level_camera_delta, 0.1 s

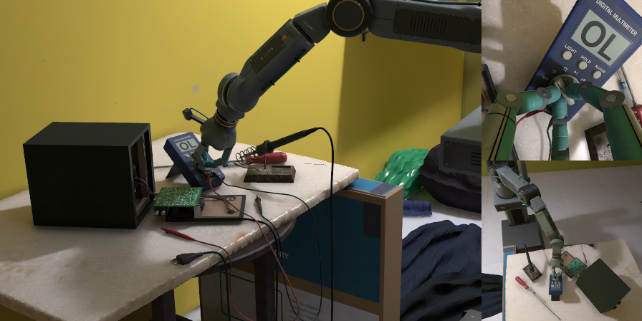R -118 682 1926, -38 82 43, 73 -3 69, 5, tips 0 -10 143, 12 7 146, -7 1 143. Camera 760, -1 33 94, 100 4 0

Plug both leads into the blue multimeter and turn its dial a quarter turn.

R498499500476552528495t500507496i483490489m512497493
